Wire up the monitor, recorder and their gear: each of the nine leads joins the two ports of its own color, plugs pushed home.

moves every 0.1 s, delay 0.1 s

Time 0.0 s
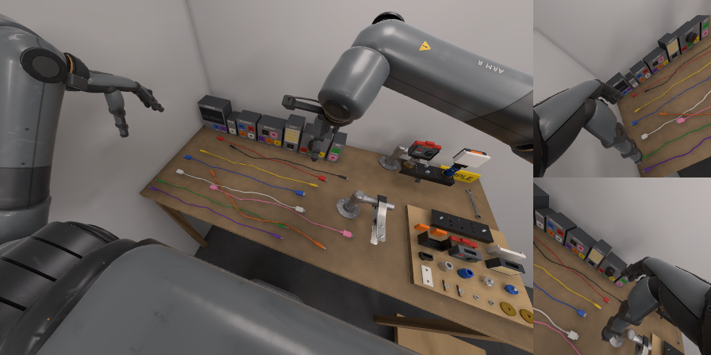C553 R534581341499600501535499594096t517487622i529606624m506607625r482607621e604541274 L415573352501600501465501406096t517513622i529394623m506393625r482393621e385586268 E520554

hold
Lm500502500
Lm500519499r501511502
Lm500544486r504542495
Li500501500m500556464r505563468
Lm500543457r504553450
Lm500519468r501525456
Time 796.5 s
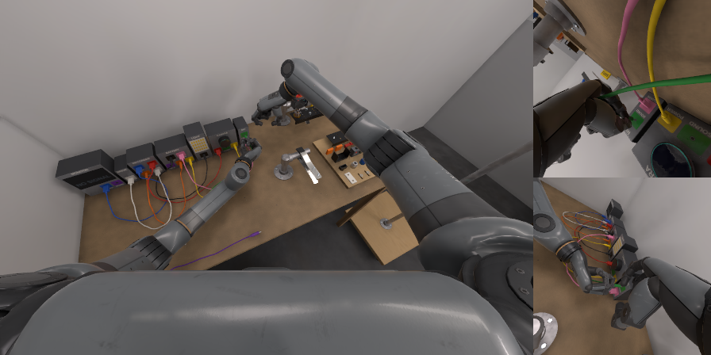C557 R499621387494600498401495512018t517522608i526570609m506543575r487540566e566574309 L478648387464498593412468466000t520463624i524452618m506455615r488467568e427616264 E500558

hold
Lm500500501
hold
Lm500499501
hold
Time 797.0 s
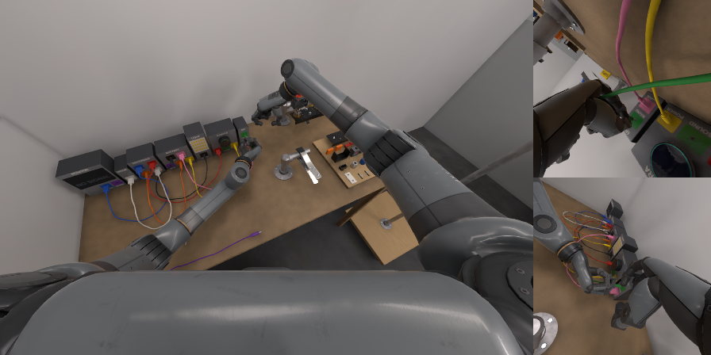C557 R499621387494600498401495512018t517522608i526570609m506543575r487540566e566574309 L478648387464498593412468466000t520463624i524452618m506455616r488467568e427616265 E500558

L499500501
Lm500499500
L500500501
Lm500500499
hold
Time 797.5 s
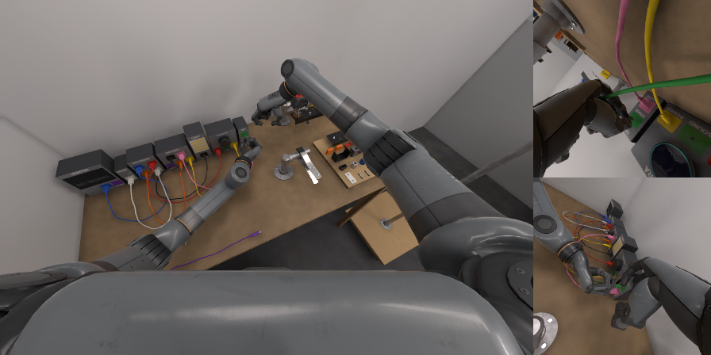C557 R499621387494600498401495512018t517522608i526570609m506543575r487540566e566574309 L478648387464498593412469466000t520463624i524452618m506454616r488467568e427616265 E500558

Lm500501499
Lm500501500
hold
Lm500501501
Lm500501501
L499501501m500501501
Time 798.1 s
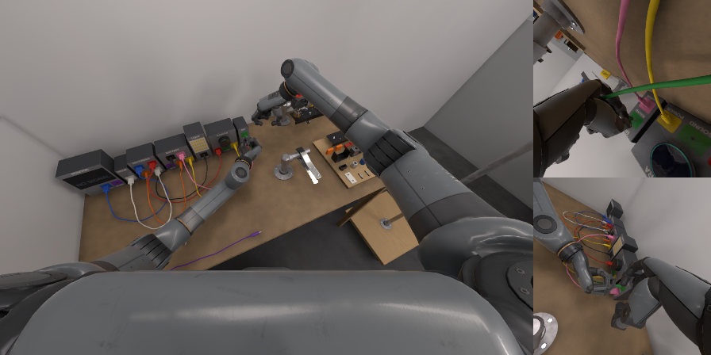C557 R499621387494600498401495512018t517522608i526570609m506543575r487540566e566574309 L478648387464498593412469466000t520463624i524452618m506455616r488467568e427616265 E500558

L498502501
L497503501m500499500
L497503501m500499499
L498503502m500498498
L498502503m500498498
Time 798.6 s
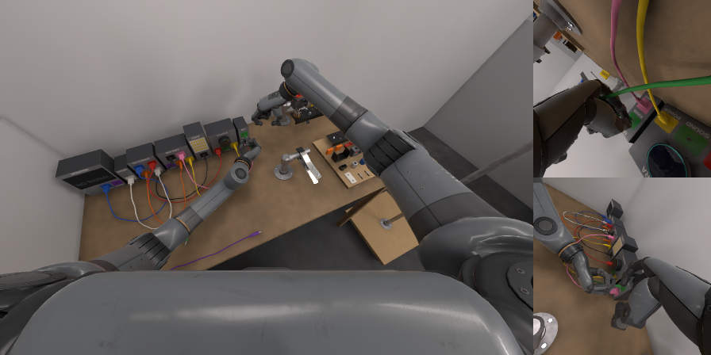C557 R499621387494600498401495512018t517522608i526570609m506543575r487540566e566574309 L477649387464498593412469466000t520463624i524452618m506455615r488467568e426615266 E500558

L499500504m500498499
L499499504m500499501
Lm500500503
L498500502m500503502
Lm500505501
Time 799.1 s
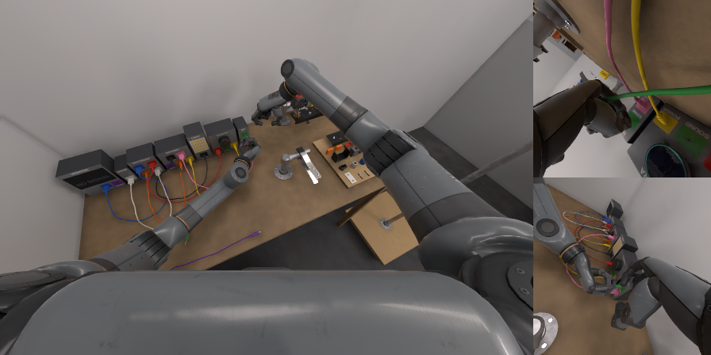C557 R499621387494600498401494512018t517522608i526570609m506543575r487540566e566574309 L477649389465498593412468466000t520463624i524452618m506453616r488467568e426615267 E500558

hold
Lm500504499
Lm500503498
Lm500501496
L498500503m500499497
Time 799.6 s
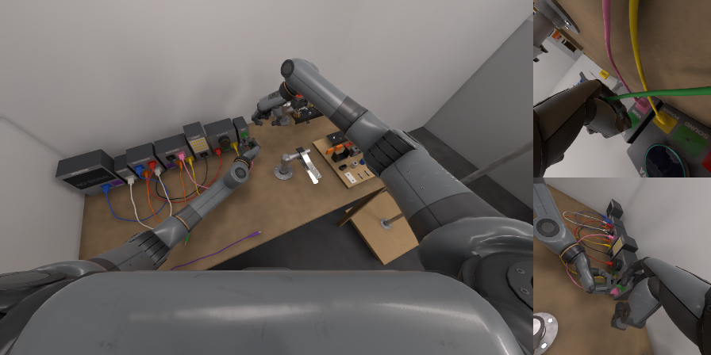C557 R499621387494600498401495512018t517522608i526570609m506543575r487540566e566574309 L477649389465498593412468466000t520463624i524453617m506456617r488467568e426614267 E500558

L498500505m500497498
L497499507m500496499
L496499507m500497501
L496500506i500505498m500499503
Li500506497m500503502
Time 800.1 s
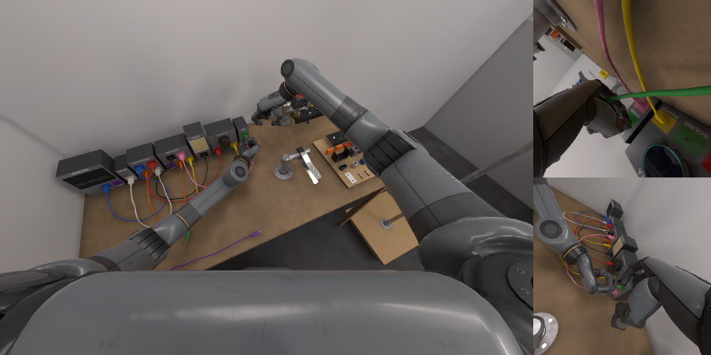C557 R499621387494600498401494512018t517522608i526570609m506543575r487540566e566574309 L476649390465498594411468466000t520463624i524453617m506453614r488467568e425614269 E500558

L497499505i500507496m500506501
Lm500507500
hold
hold
hold
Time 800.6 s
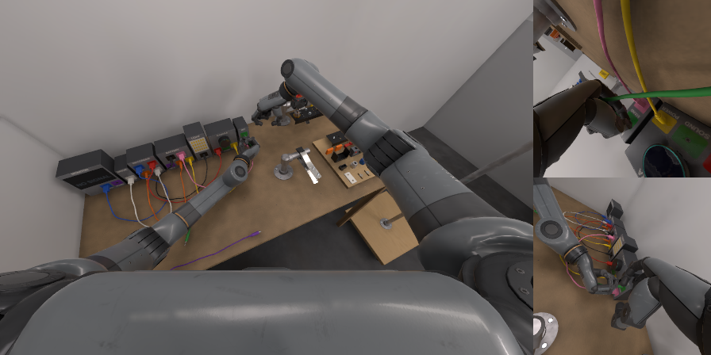C557 R499621387494600498401494512018t517522608i526570609m506543575r487540566e566574309 L476649390465498594411468466000t519465624i524455617m506458616r488467568e425614269 E500558

L496500505
L495500507
L494499509
L493499510m500495499
L492499511i500503498m500492500
L492499513
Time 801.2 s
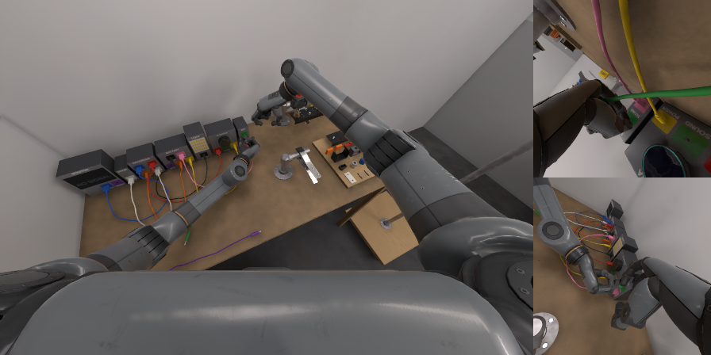C557 R499621388494600498401494512018t517522608i526570609m506543575r487540566e565574310 L476649391465498594411468467000t519465624i523456616m506458615r488467568e424613271 E500558

Lm500490503
L495500509m500491505
Lm500491507
hold
hold
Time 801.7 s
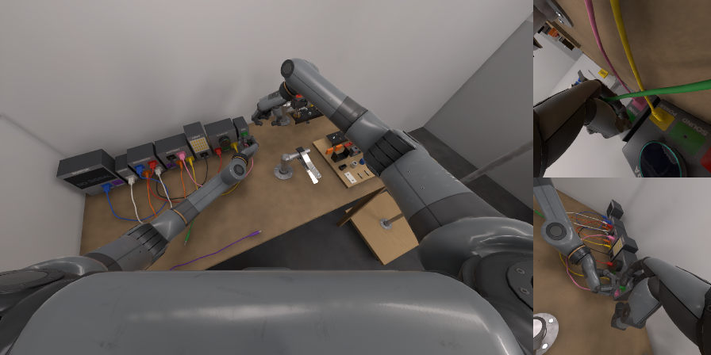C557 R499621388494600499401494512018t517522608i526570609m506543575r487540566e565574310 L475649393465498594411468467000t519465624i524455617m506454613r488467568e424612272 E500558

L497500507
L499501504
L500501504m500501502
Lm500503502
Lm500505501
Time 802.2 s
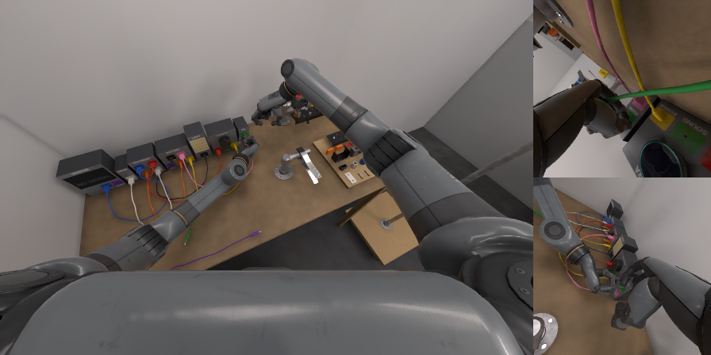C557 R499621387494600498401495512018t517522608i526570609m506543575r487540566e566574309 L476649392465498594411468466000t519464624i524455617m506455614r488467568e425613271 E500558

Li500503498m500504501
Lm500502501
Lm500500501
L499500501
L500500499
L501501499m500497498
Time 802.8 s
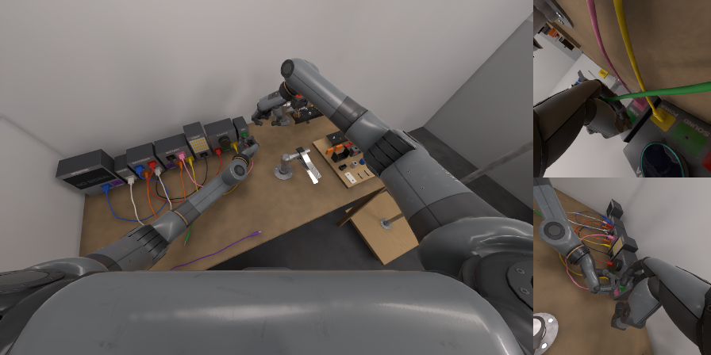C557 R499621387494600498401495512018t517522608i526570609m506543575r487540566e566574309 L476649391465498594412468466000t519465624i524455617m506456617r488467568e425613270 E500558

Lm500494499
Lm500492500
Lm500494501
Li500503498
Lt501508500i501491505m500500503
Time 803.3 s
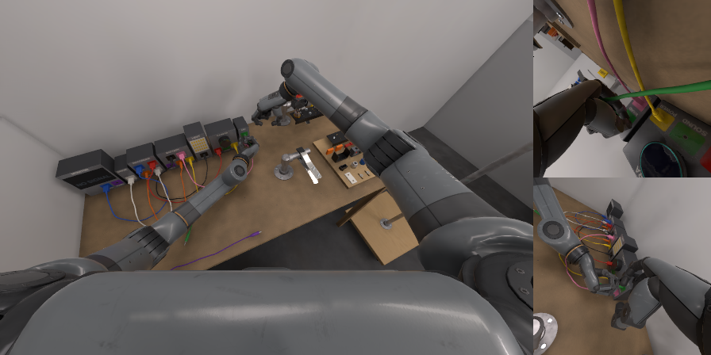C557 R499621387494600498401495512018t517522608i526570609m506543575r487540566e566574309 L476649391464498593412468466000t519464624i524454617m506451615r488467568e425613270 E500558

Lt501510500i501489504m500505501
Li501489504m500508499
Lt500505500i501490502m500508499
Li501490502m500509497
Li501489503m500509495
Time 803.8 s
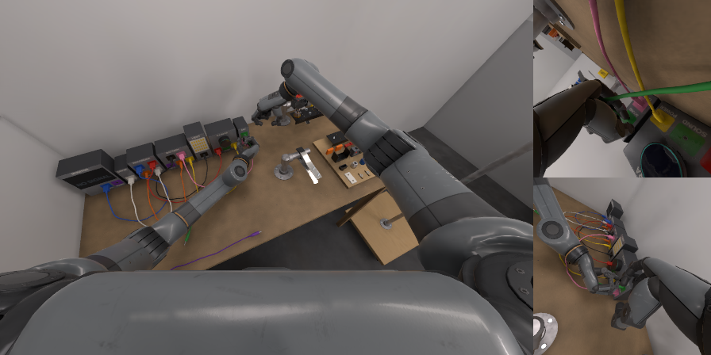C557 R499621387494600498401495512018t517522608i526570609m506543575r487540566e566574309 L476649391464498593412468466005t520473624i524450618m506454617r488467568e425613269 E500558

Li501486505m500508493
Li501485506m500504494
Lm500501496
Li501485506m500498498
Li501485505m500497499
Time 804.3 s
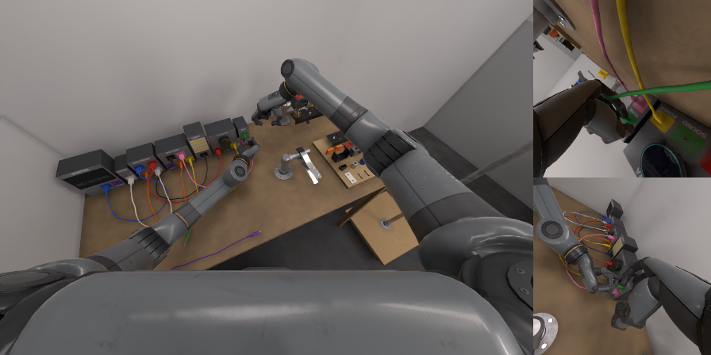C557 R499621387494600498401495512018t517522608i526570609m506543575r487540566e566574309 L476650390464498593412468466005t520474624i524448618m506456614r488467568e425614269 E500558

Li501485505m500497500
Li501485505m500498501
Li501485505m500500502
Li501485505m500503502
L501499504m500505501
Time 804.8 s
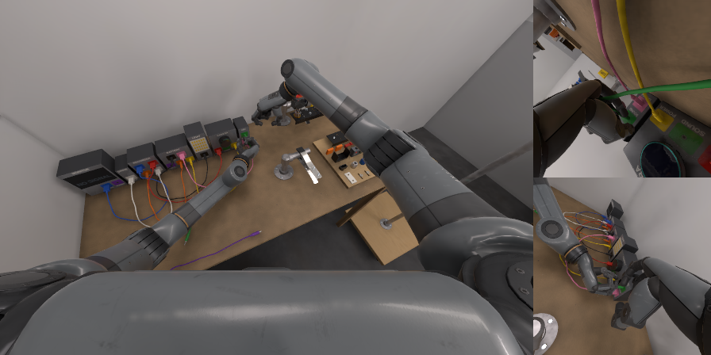C557 R499621387494600498401495512018t517522608i526570609m506543575r487540566e566574310 L476649390464498593412468466008t520474624i524445619m506452615r488467568e425614269 E500558

L502500502m500507499
L504500500i502484505m500509497
L505499498m500509493
L506499498
L505498500i501487502m500499497
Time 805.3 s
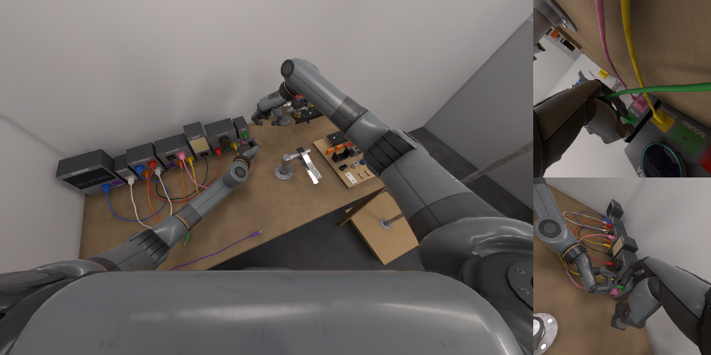C557 R499621387494600498401495512018t517522608i526570609m506543575r487540566e566574309 L477649389464498593412468466009t520474624i525437623m506459616r488467568e426614267 E500558

L503499499i501489500m500495501
Li501492500m500494503
Li501496500m500496503
R499500500 L499500499i500501500
Li500501500m500499501
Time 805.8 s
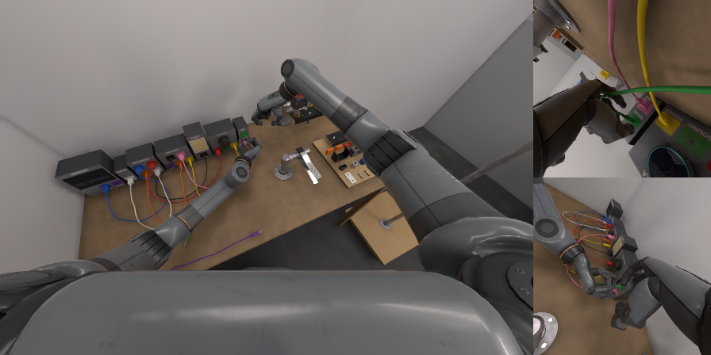C557 R499621387494600498401495512018t517522608i526570609m506543575r487540566e566574309 L478649389464498593412469466019t520474624i526421625m506456615r488467568e427615267 E500558

Rt506508500i500496501m500498501r500497499
R501500500t505513499m500501505 L501499500
Rt504513499r500497499
Rt502510500i500496501m500502505r500497499
Rt501506501m500500503r500497500
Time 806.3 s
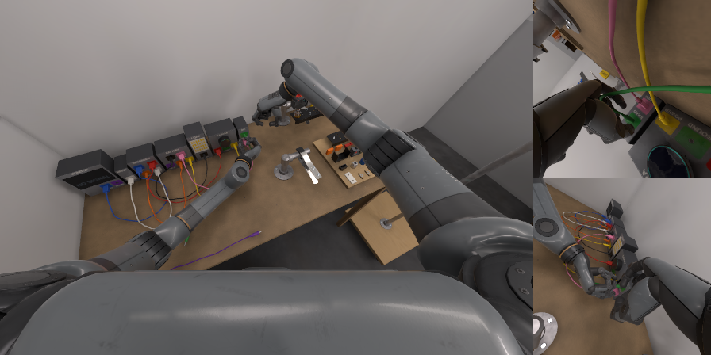C557 R499621387494600498401495512006t522533607i526566609m506544579r487537566e566574309 L478649389464498593412468466019t520474624i526422625m506455615r488467568e426615267 E500558

Rt500503502i499496501m500500503r500498501
Rt500500504i500496501m500499502r500498502
Rt500499505i500496501m500499502
Rt500498505i500496501m500499502
Rt499498504i499496501m500499503
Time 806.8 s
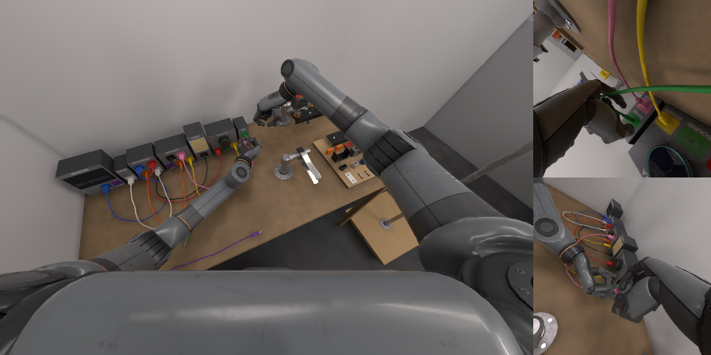C557 R499621387494600498401495512000t523538611i525561611m506543583r488534567e566574309 L478649388464498593412468466019t520474624i526422625m506455615r488467568e426615267 E500558

Rt499498504i499496501
Ri499496501m500500503
Rt500499502i500496500m500500503
R500499499t500498502i500498501 L501499498
Rm500499502 L504497492
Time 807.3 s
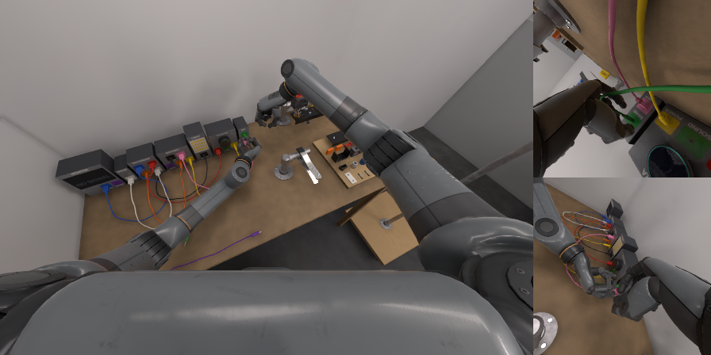C557 R499621387494600498401495512000t522535617i525555613m506542587r488533567e566574309 L478649388464498593412468466019t520474624i526422625m506455615r488467568e426615267 E500558

R501498498t500498502i500501502m500499502 L508492484
R501498497i500501502m500499502 L512482474
R501497497i500501502m500500503 L513471467499499499500e516514460
R502496496t499499501i500502502 L512463465497496495500e509509466
R502495494i500502502m500500503 L509463466494492489500e504505476
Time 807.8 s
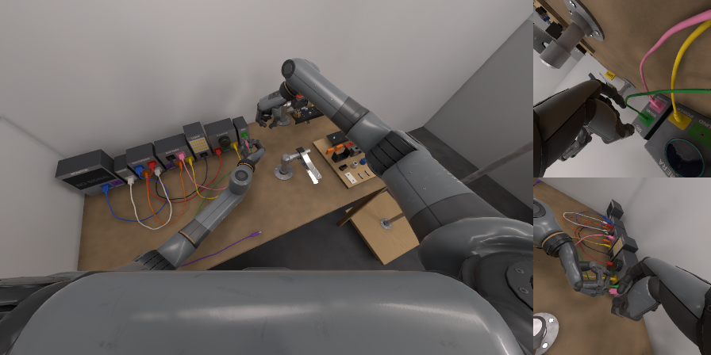C557 R500620386494600498401495512000t522533619i524555615m506541591r488533567e567574308 L483641378464499593411470466019t520474624i526422625m506455615r488467568e431620254 E500558

R502496494t499498502i500502502 L504471472490489484500e501502487
R503495494t499497503i500502502m500500502 L500479478489486480500e505502492
R503493493t499496503i500502502m500500502 L498483481489485478500e505501498
R504492491t499496503i500502502m500500502 L497485483489485478500e499499505
R505491490t500497501i500502501m500500502 L496485484489485478500e499499507
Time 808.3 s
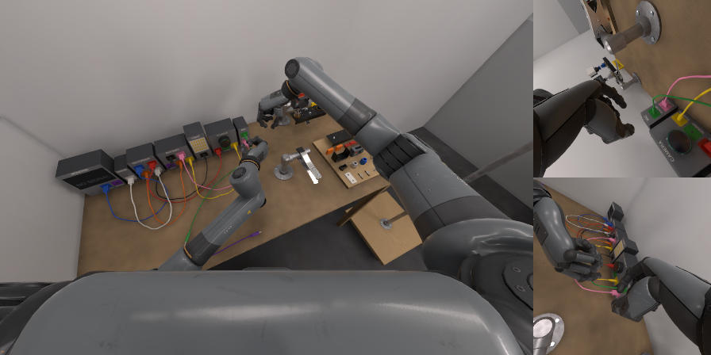C557 R501617383494600498401495512005t520529623i525559619m506541594r488533567e572575307 L483626364450528582414491450019t520474624i526422625m506455615r488467568e432621246 E500558

R504491490i500502502m500500502 L495485484488485478500e502500506
R504490490i500502502m500500502 L495485484488485478500e501499507
R504490489i500502501m500500502 L494487484489485479500e502499506
R505490489i500503501m500500502 L494488483489486479500e502500505
R504491490i500503501m500500502 L493489483489486478500e499500506
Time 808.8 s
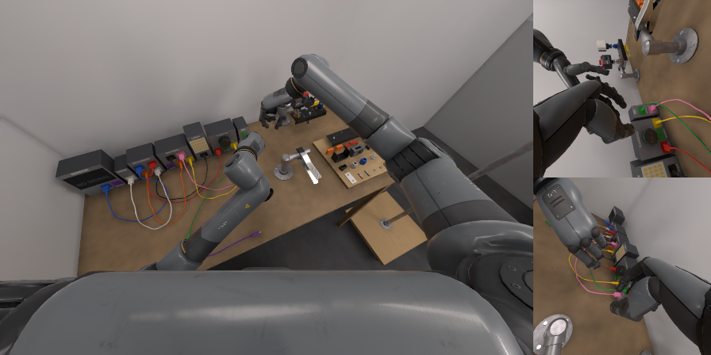C557 R504612378494600499401495513009t520526624i525562621m506541598r488533567e579576304 L480620354450565557431510428019t520474624i526422625m506455615r488467568e432621250 E500558

R503493492i500502501m500500503 L492491483489485479500e499499504
R503494493i500501501 L492493482489485479500e499499501
R503494494i500501501m500500503 L492494482488485478500e502501497
R503494494i500501501m500500503 L491495482488486478500e501501495
R502495495i500502501m500501503 L491495481489486479500e495500496
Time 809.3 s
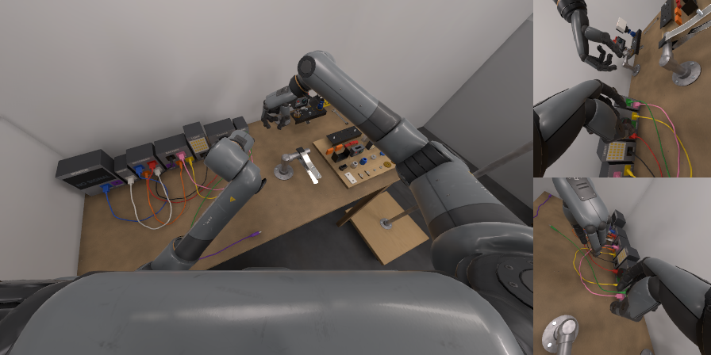C557 R506608373494600498401494512011t520526624i525565623m506542602r488533567e583576302 L477616344471592528460515410019t520474624i526422625m506455615r488467568e432621250 E500558

R501497496i500502501m500501503 L491496482490486481500e498501493
R501498498i500502501m500501503 L493497486491489483500e504502491
R501498499 L495498490493492487500e501501494
R501499499m500501503 L497499494496495493500e495499498
L499499497498498498500e493499501
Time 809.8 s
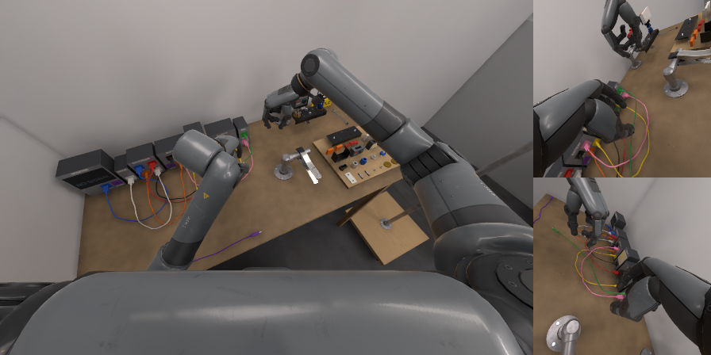C557 R507606372494600498401495513013t520526624i525568624m506543607r488533567e585576302 L474614335501600507485508401019t520474624i526422625m506455615r488467568e432621247 E500558

Rm500501503
L500500500500500500500
Rm500501502
Rm500501502
Rm500501502 B502500501
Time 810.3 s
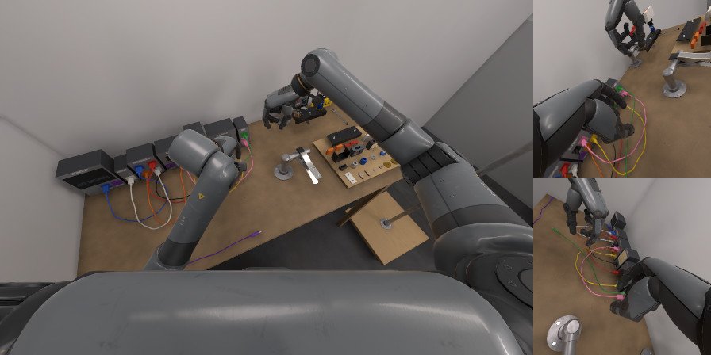C557 R507606371494600498401494513013t520526624i525568624m506544610r488533567e585576301 L473614334503600506487506401019t520474624i526422625m506455615r488467568e430621247 E500558

Rm500501502 B511500508
Rm500501502 B526500519
R499502503m500501502 B541501530
R498504507m500501502 L498503507 B550502536
Rm500501502 L497503506 B552502537
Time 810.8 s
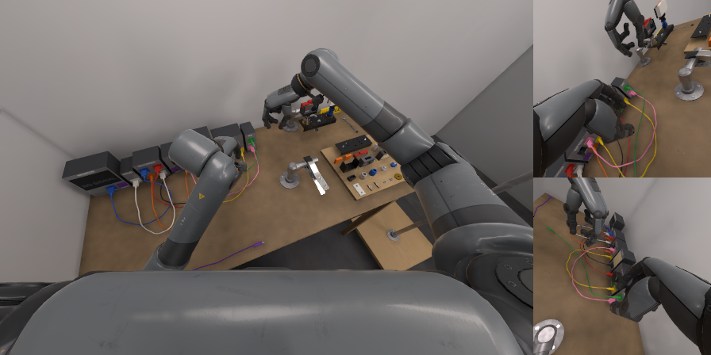C557 R506606372494600499401494512014t520526624i525568624m506546614r488533567e586576298 L473614334503600506487507401019t520474624i526422625m506455615r488467568e430621246 E500558

R498501501m500501502 B547501532
Rm500501502 B537501524
R501496494m500501502 L501497494 B523500515
Rm500501502 L502497495
Rm500501502
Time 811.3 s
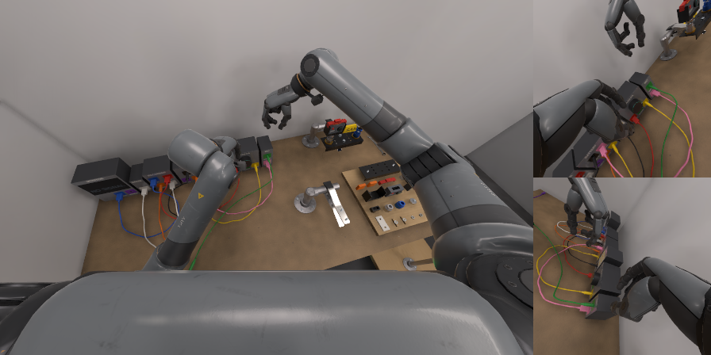C558 R506607371494600498401495512015t520526624i525568624m506547617r488533567e585576300 L473615333503600505487506401019t520474624i526422625m506455615r488467568e430621245 E500558

Rm500501502
hold
R500501502
hold
hold
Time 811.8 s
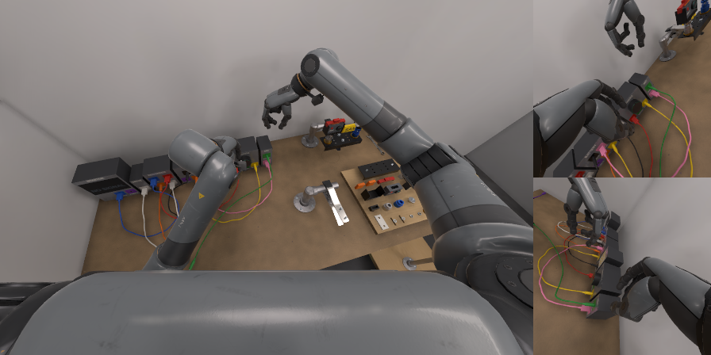C557 R506606371494600498401495512016t520526624i525568624m506549619r488533567e585576301 L473614334503600506487506401019t520474624i526422625m506455615r488467568e430621247 E500558

hold
hold
L499502499499499500500
L496507496498495499500
L491515491495488497500e499501485
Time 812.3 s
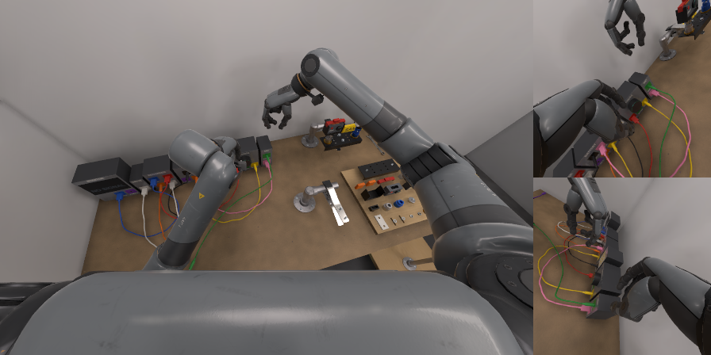C557 R506606371494600498401494512016t520526624i525568624m506549619r488533567e585576301 L473615334503600505489505401019t520474624i526422625m506455615r488467568e430621247 E500558

L487523483493482496500e498501477
L482530476491475496500e499501469
L478535469490470496500e501499462
L475538463490465496500e501497456
L473538457491461498500e502493453
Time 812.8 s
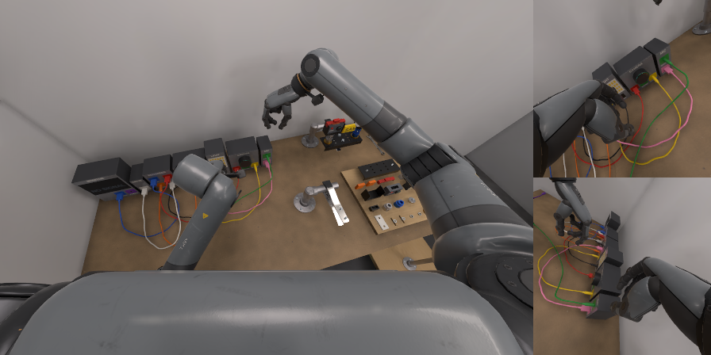C557 R506606371494600498401494512016t520526624i525568624m506549619r488533567e585576301 L464630321512599493532489406019t520474624i526422625m506455615r488467568e430621232 E500558

L471536450492458501500e504489450
L470532446494458503500e505485450
L471527443496458505500e506482451
L473520441498459508500e507478453
L476514443499463510500e508476457
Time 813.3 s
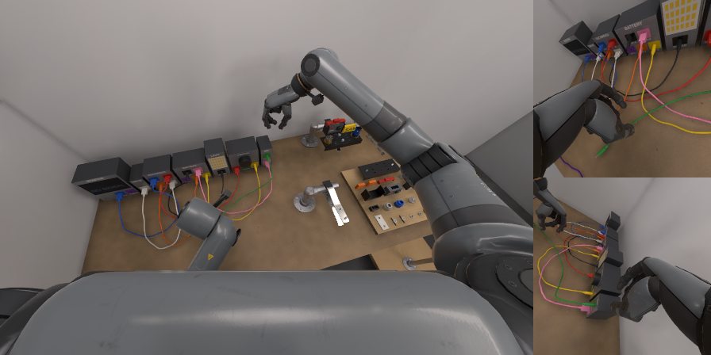C557 R506606371494600498401494512016t520526624i525568624m506549619r488533567e585576301 L448648292516599493589483459019t520474624i526422625m506455615r488467568e432614204 E500558

L479508447501468511500e508476463
L482503453502472511500e508477468
L485499460502477510500e507480475
L489498469502483509500e506483482
L493498479502489507500e505489488
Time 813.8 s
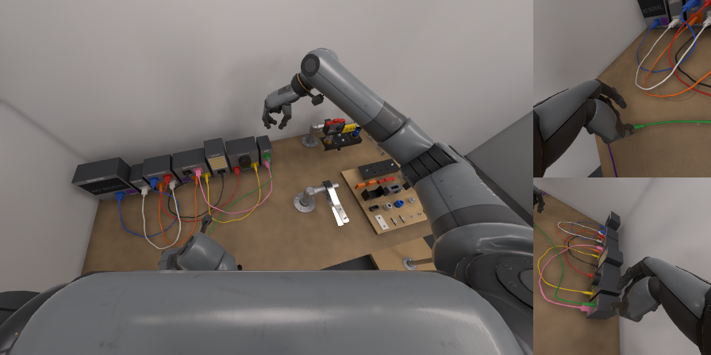C557 R506606371494600498401494512016t520526624i525568624m506549619r488533567e585576302 L437650266499600501599501511019t520474624i526422625m506455615r488467568e436601185 E500558

L497499489501494504500e503494494
L499499496
hold
hold
hold
L500509500t498514499i501492495m500506485r499493499
